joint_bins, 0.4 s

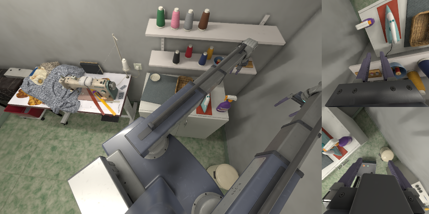R joints 0 150 192 0 -90 0, 793 -170 410, 0 0 -100, 0 -100 0, 80. L joints 3 132 174 2 -78 26, 806 203 415, 21 -3 -98, -48 87 -13, 27. Torso joints 959. Camera 3 49 1091, 30 36 -88, 77 -64 0

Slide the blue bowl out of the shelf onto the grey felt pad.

128 128 128 128 128 128 255 131 122 121 124 149 180 85 128
